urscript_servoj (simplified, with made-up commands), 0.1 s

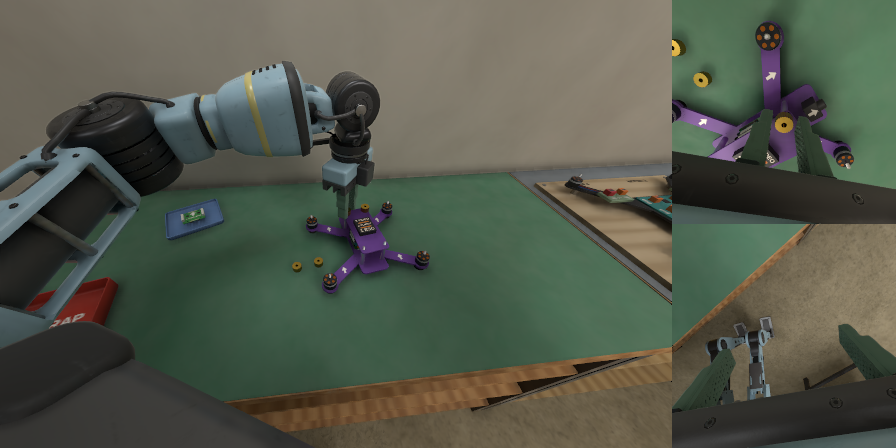R joints 27 122 29 122 128 -90 42, 366 -339 206, 0 0 -100, 0 -100 0, 110. L joints 131 25 -90 82 -82 94 -44, 577 126 75, -1 0 -100, 98 -20 -1, 25. Torso joints 329. Base. Head 19 44. Camera 217 27 383, 68 24 -69, 33 -95 0
right: servoj([0.4657, 2.1241, 0.5133, 2.1305, 2.2369, -1.5726, 0.7344])
right: rq_move(0)
left: servoj([2.2821, 0.4423, -1.5759, 1.4337, -1.4391, 1.6474, -0.7726])
left: rq_move(197)
set_torso([0.329])
set_base([0.000, 0.000, 0.0000])
set_head([0.3317, 0.7607])

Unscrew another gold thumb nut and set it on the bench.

right: servoj([0.4643, 2.1239, 0.5128, 2.1310, 2.2360, -1.5714, 0.7344])
left: servoj([2.2665, 0.4443, -1.5538, 1.4341, -1.4523, 1.6573, -1.2870])
set_base([0.000, 0.000, 0.0001])
